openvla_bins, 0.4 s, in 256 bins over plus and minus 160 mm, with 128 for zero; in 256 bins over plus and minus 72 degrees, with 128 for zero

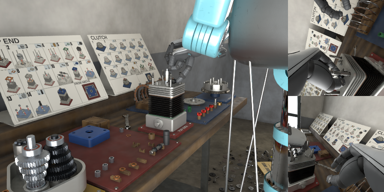R 135 -132 1097, -13 95 -27, -98 -16 -9, 21, tips 15 29 125, 21 65 125, 4 65 125. L 107 -62 945, -37 92 -9, 80 27 -54, 8, tips 16 -30 124, 16 -62 125, 7 -45 63. Base. Camera 340, -1 -97 -23

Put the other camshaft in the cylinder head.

128 128 128 128 128 128 55 128 128 128 128 128 128 128 128 128 127 96 119 128 128 128 25 128 128 128 127 127 128 128 128 133 128 128 128
